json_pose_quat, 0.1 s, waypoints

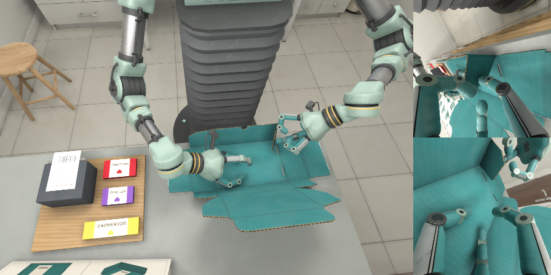R 475 1 27, -2 89 -46, 86 25 45, 44, tips 0 -30 146, 26 15 147, -26 15 147. L 408 129 55, 1 -69 -73, -15 72 -68, 10, tips 0 1 147, 16 -9 109, -16 -10 108. Base. Camera 708 -139 697, -46 5 -89, 10 100 1
{"right": {"position": [0.475, 0.001, 0.027], "rotation": [0.264, -0.417, -0.746, -0.446], "gripper": 0.044, "thumb": [0.000, -0.030, 0.146], "index": [0.026, 0.015, 0.147], "middle": [-0.026, 0.015, 0.147]}, "left": {"position": [0.408, 0.129, 0.055], "rotation": [0.023, 0.070, -0.927, 0.368], "gripper": 0.010, "thumb": [0.000, 0.001, 0.147], "index": [0.016, -0.009, 0.109], "middle": [-0.016, -0.010, 0.108]}, "base": [0.000, 0.000, 0.000]}

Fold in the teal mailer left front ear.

{"right": {"position": [0.472, 0.001, 0.020], "rotation": [0.265, -0.417, -0.749, -0.442], "gripper": 0.049, "thumb": [0.000, -0.037, 0.148], "index": [0.026, 0.015, 0.146], "middle": [-0.030, 0.011, 0.147]}, "left": {"position": [0.389, 0.098, 0.046], "rotation": [0.025, 0.062, -0.929, 0.363], "gripper": 0.009, "thumb": [0.000, 0.000, 0.147], "index": [0.016, -0.010, 0.109]}}
